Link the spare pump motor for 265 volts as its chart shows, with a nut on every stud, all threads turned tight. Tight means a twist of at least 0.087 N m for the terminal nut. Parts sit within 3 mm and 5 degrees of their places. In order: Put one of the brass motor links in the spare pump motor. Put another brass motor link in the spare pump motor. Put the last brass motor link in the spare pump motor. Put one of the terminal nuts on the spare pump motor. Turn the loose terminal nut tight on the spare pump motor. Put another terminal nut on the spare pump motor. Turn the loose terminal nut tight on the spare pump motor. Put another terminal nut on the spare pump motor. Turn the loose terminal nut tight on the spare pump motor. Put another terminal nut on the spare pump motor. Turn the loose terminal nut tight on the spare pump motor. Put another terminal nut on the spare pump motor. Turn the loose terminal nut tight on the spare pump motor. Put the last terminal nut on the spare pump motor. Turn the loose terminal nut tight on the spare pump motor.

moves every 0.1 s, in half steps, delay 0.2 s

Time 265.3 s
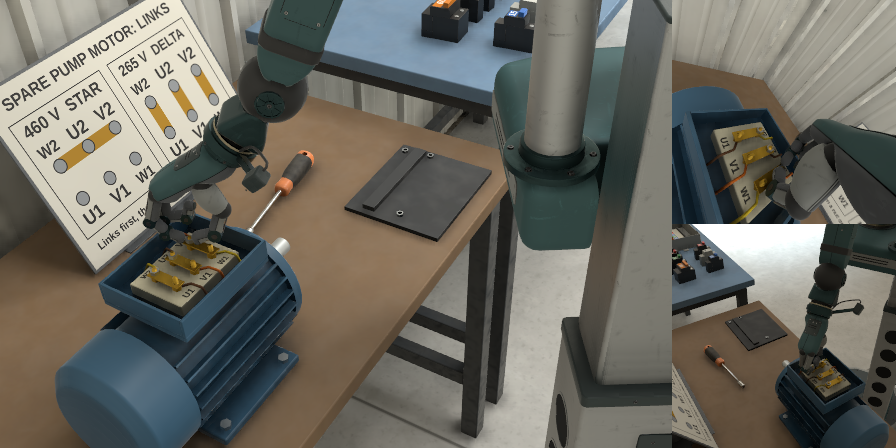C539 R439663448496600496400496509003t521534606i518559609m507544570e515536450

Rt492502500i507496500
Rt497504500i501494499
Rt503508499i497492498
Rt506510497i495490496
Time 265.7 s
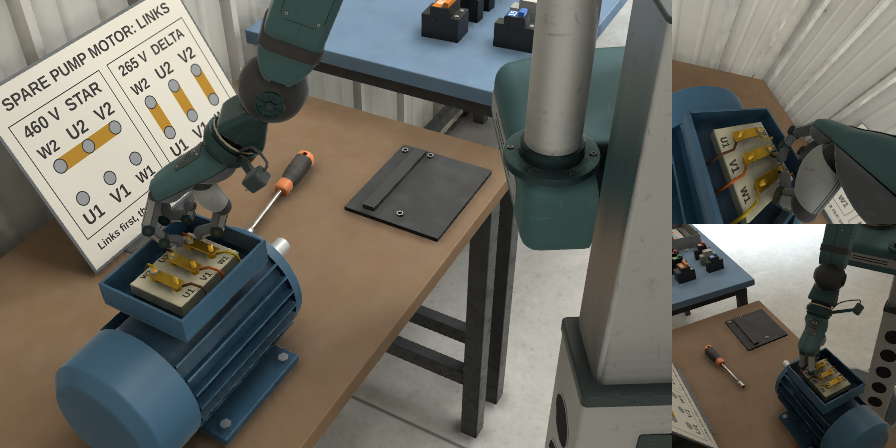C539 R439663448496600496400496509002t511534606i527558608m507544570e515536450

Rt507507498i496493497
hold
Rt507506496i495494496
hold
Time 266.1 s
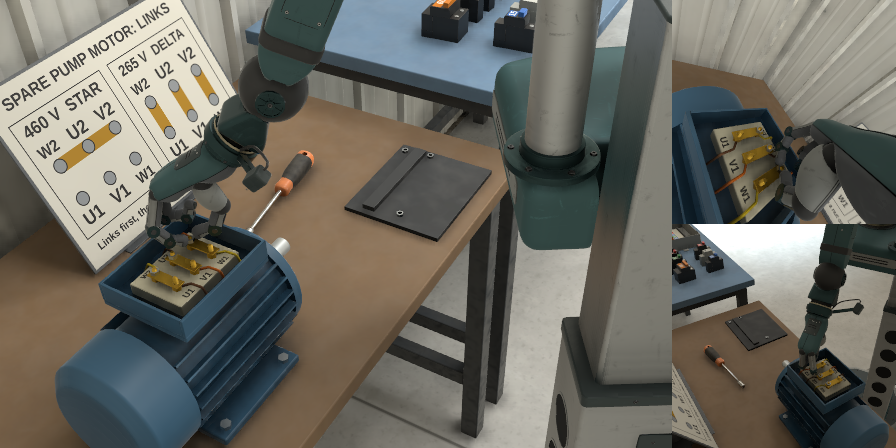C539 R439662448496600496401496509000t511537607i526553609m507544570e515535450

Rt506507495i496494495
Rt506508495
Ri497493496
Rt505508496
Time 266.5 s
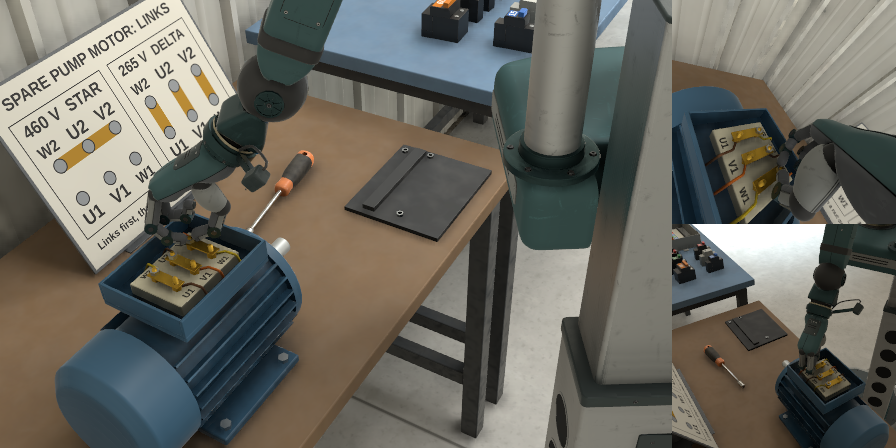C539 R439662448496600496401496509000t515536607i523555609m507544570e515535450

hold
Rt503499499i500501499
Rt503498499i499504500
Ri499505500
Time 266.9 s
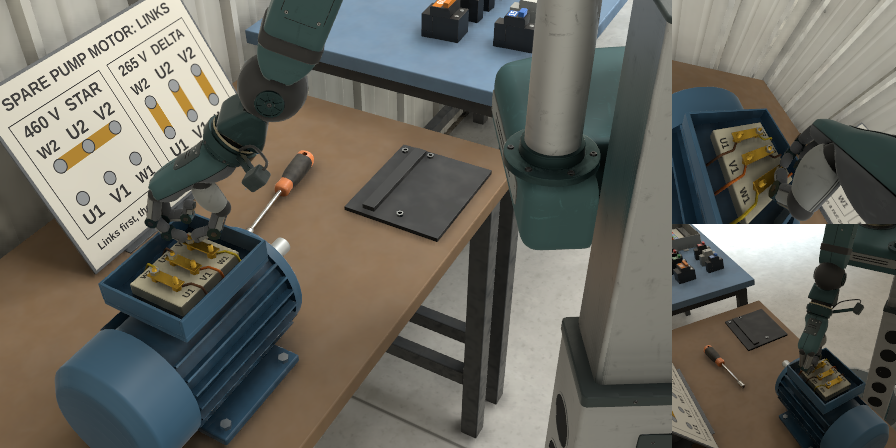C539 R439662448496600496401496509000t518535607i518556609m507544570e515535450

Rt498498500i501504500
Rt493499500i505501500
Rt490501500i509498500
Rt490502500i509497500
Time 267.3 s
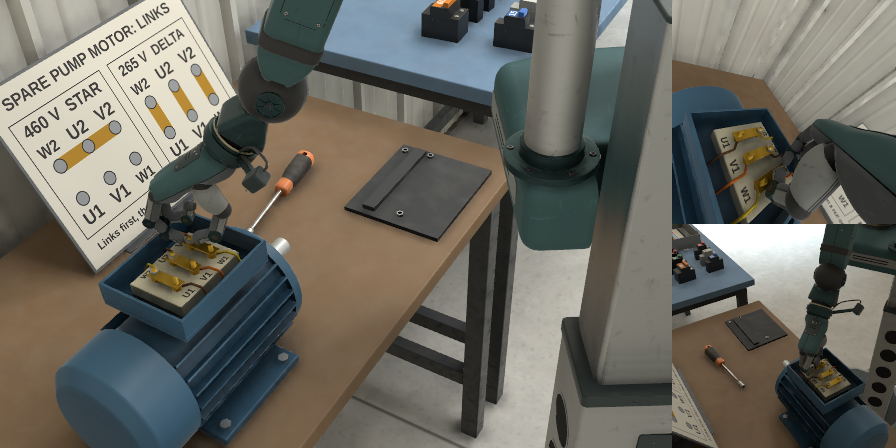C539 R439663448496600496400496509003t521534606i518560609m507544570e515536450

Rt495503500i504495499
Rt501506499i498493498
Rt506509498i495490497
Rt507507498i495492497
